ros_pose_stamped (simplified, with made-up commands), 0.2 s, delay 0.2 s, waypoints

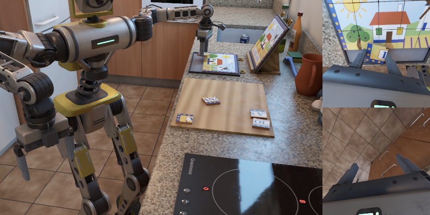R 410 -396 73, 0 0 -100, 0 100 0, 110. L 55 643 51, 0 0 -100, 38 -93 0, 55. Base. Camera 1072 -652 584, -63 62 -47, 69 72 1
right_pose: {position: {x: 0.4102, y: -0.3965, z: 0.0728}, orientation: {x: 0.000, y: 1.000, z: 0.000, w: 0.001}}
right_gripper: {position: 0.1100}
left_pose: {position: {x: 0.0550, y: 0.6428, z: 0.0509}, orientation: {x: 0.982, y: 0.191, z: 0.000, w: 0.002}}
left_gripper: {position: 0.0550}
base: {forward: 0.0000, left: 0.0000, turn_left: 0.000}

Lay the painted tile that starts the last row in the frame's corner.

right_pose: {position: {x: 0.4102, y: -0.3965, z: 0.0720}, orientation: {x: 0.000, y: 1.000, z: 0.000, w: 0.000}}
left_pose: {position: {x: -0.0089, y: 0.6855, z: 0.0409}, orientation: {x: 0.951, y: 0.310, z: -0.003, w: 0.001}}
left_gripper: {position: 0.0481}
base: {forward: -0.0004, left: 0.0000, turn_left: 0.000}
